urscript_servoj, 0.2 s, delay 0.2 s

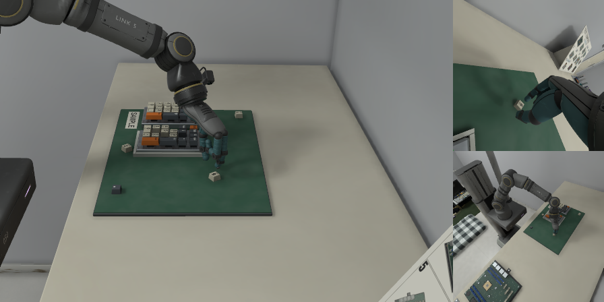R joints -31 30 -14 90 -35 54 92, 552 77 46, 0 1 -100, 60 -80 -1, 13, tips 12 21 105, 13 58 106, 6 36 62. Torso joints 425. Base. Camera 520 -911 607, 5 87 -48, 100 -4 3
servoj([-0.5355, 0.5262, -0.2429, 1.5653, -0.6093, 0.9465, 1.5982])
rq_move(214)
set_thumb([0.012, 0.021, 0.105])
set_index([0.013, 0.058, 0.106])
set_middle([0.006, 0.036, 0.062])
set_torso([0.425])
set_base([0.000, 0.000, 0.0000])

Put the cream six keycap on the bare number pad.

servoj([-0.5196, 0.5707, -0.2582, 1.5447, -0.6043, 0.9354, 1.6300])
set_index([0.013, 0.057, 0.106])
set_base([0.000, 0.000, 0.0001])
